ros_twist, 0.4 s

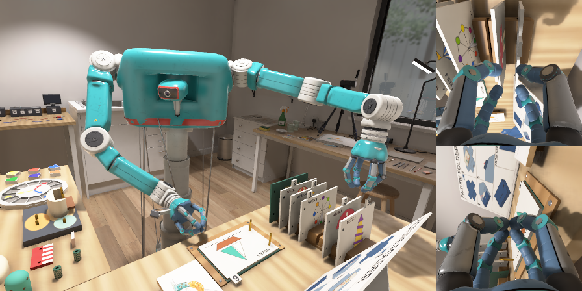R 499 52 51, 86 50 -8, -36 48 -80, 6, tips 0 -9 119, 9 0 119, 0 10 119, -10 0 119. L 571 488 202, 10 -12 -99, 35 93 -7, 30, tips 0 21 123, 22 0 123, 0 -21 123, -21 0 123. Base. Camera 1086 -28 477, -94 20 -29, 19 98 5

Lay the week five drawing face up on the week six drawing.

right_twist: {linear: {x: -0.018, y: -0.019, z: 0.109}, angular: {x: -0.79, y: -1.24, z: 0.07}}
right_gripper: {position: 0.029}
right_thumb: {thumb_x: 0.000, thumb_y: -0.023, thumb_z: 0.006}
right_index: {index_x: 0.022, index_y: 0.000, index_z: 0.006}
right_middle: {middle_x: 0.000, middle_y: 0.020, middle_z: 0.006}
right_ring: {ring_x: -0.018, ring_y: 0.000, ring_z: 0.003}
left_twist: {linear: {x: 0.005, y: 0.071, z: -0.083}, angular: {x: 0.02, y: -0.11, z: -0.02}}
left_gripper: {position: 0.029}
left_thumb: {thumb_x: 0.000, thumb_y: 0.000, thumb_z: 0.000}
left_index: {index_x: 0.000, index_y: 0.000, index_z: 0.000}
left_middle: {middle_x: 0.000, middle_y: 0.000, middle_z: 0.000}
left_ring: {ring_x: 0.000, ring_y: 0.000, ring_z: 0.000}
cmd_vel: {linear: {x: 0.000, y: 0.000}, angular: {z: 0.000}}
